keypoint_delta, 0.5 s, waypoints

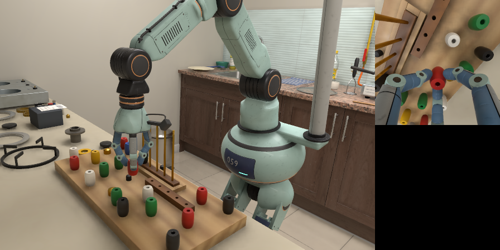R -129 335 693, 0 100 0, -75 0 -66, 22, tips 0 -18 146, 17 9 146, -17 10 146. Base. Camera 450, 1 31 95, 100 -4 0

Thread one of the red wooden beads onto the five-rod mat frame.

R515410553489499491511499510t500510495i487494494m513493493 B500500500
